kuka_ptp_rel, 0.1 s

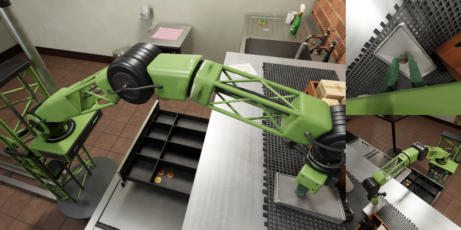R joints 11 53 47 0 75 23, 1101 -208 1121, 8 -2 -100, 56 83 3, 23. Torso joints 638. Base. Camera 819 -517 1677, -18 68 -71, 98 22 -4

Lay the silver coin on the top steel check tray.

PTP_REL {A1 0.00, A2 1.35, A3 -2.66, A4 -0.23, A5 2.61, A6 -0.74}
GRIP(15.3)
